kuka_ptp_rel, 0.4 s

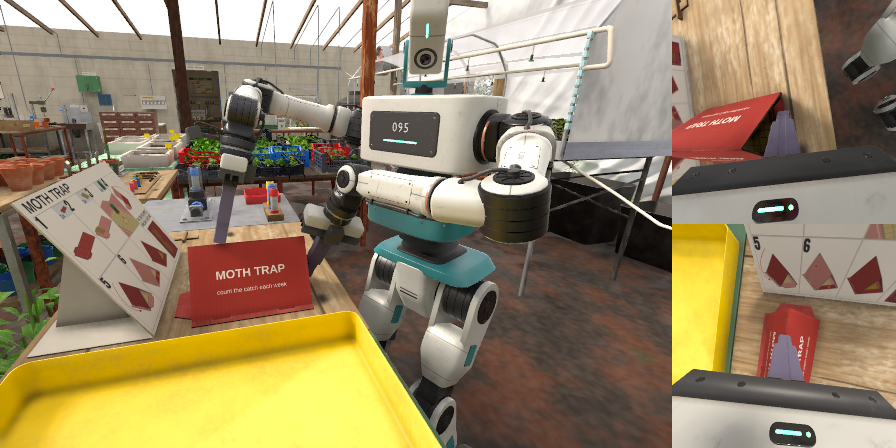R joints 109 32 -107 95 -89 70 88, 554 -120 146, 31 7 -95, -39 -90 -19, 0. L joints 77 25 -92 117 -114 63 -22, 375 -62 37, 14 -44 -89, -86 39 -33, 0. Torso joints 369. Base. Camera 807 537 403, -62 -72 -32, -76 65 1

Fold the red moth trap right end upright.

L: PTP_REL {A1 -3.37, A2 0.62, A3 -2.21, A4 1.67, A5 -14.05, A6 -3.35, A7 3.62}
L: GRIP(0.1)
